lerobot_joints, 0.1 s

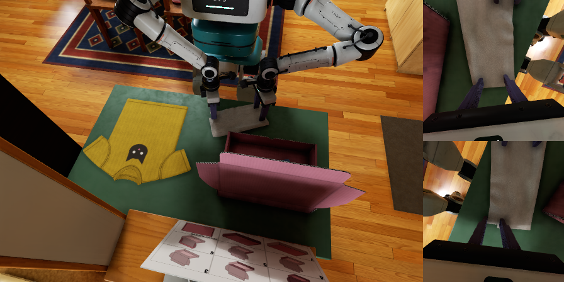R joints 108 -1 -130 106 -83 47 -11, 354 7 18, 4 1 -100, 94 33 4, 36. L joints 80 56 -104 131 71 -77 16, 316 205 20, 0 -1 -100, -88 -47 0, 59. Torso joints 327. Base. Camera 968 180 903, -46 -15 -87, -22 97 -5
{"right_j1.pos": 108.5, "right_j2.pos": -1.1, "right_j3.pos": -130.0, "right_j4.pos": 106.0, "right_j5.pos": -82.6, "right_j6.pos": 47.0, "right_j7.pos": -10.9, "right_grip.pos": 28, "left_j1.pos": 79.7, "left_j2.pos": 56.0, "left_j3.pos": -104.0, "left_j4.pos": 130.7, "left_j5.pos": 70.6, "left_j6.pos": -76.6, "left_j7.pos": 15.6, "left_grip.pos": 46, "t1.pos": 326.9, "forward.pos": 0.0, "left.pos": 0.0, "turn_left.pos": 0.0}

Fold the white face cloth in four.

{"right_j1.pos": 108.0, "right_j2.pos": -1.3, "right_j3.pos": -130.2, "right_j4.pos": 105.6, "right_j5.pos": -82.7, "right_j6.pos": 47.0, "right_j7.pos": -11.1, "right_grip.pos": 27, "left_j1.pos": 79.3, "left_j2.pos": 55.4, "left_j3.pos": -104.2, "left_j4.pos": 130.2, "left_j5.pos": 70.4, "left_j6.pos": -76.7, "left_j7.pos": 15.8, "left_grip.pos": 47, "t1.pos": 326.9, "forward.pos": 0.0, "left.pos": 0.0, "turn_left.pos": 0.0}
